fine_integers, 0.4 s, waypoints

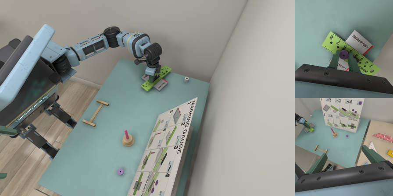R 433 -145 381, 46 45 -76, 69 -72 0, 110. L 487 526 51, 0 -1 -100, -27 96 -1, 27. Base. Camera 831 -50 862, -30 46 -84, 84 55 0
43275,-14479,38112,-25336,-10187,-9234,11000,48722,52622,5113,-4243,31099,-92,2666,0,0,0

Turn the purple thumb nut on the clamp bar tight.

43268,-14414,38101,-25339,-10190,-9233,11000,48711,52630,5112,-4773,31014,-94,4166,-1,18,0
